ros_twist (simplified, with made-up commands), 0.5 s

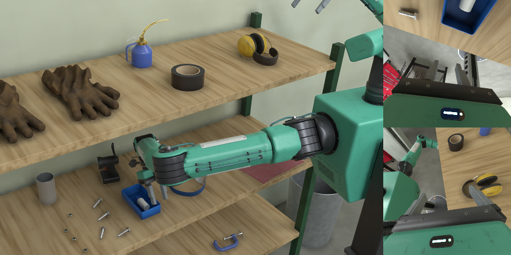R 523 -49 1626, -18 71 -68, 98 18 -6, 110. L 378 591 1003, -48 -8 -87, 32 -94 -8, 43. Camera -849 1052 2085, 78 -37 -51, -40 -91 4

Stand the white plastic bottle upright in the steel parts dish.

right_twist: {linear: {x: 0.000, y: 0.000, z: 0.000}, angular: {x: 0.00, y: 0.00, z: 0.00}}
right_gripper: {position: 0.110}
left_twist: {linear: {x: 0.165, y: 0.049, z: -0.035}, angular: {x: -0.13, y: -0.09, z: -0.19}}
left_gripper: {position: 0.043}
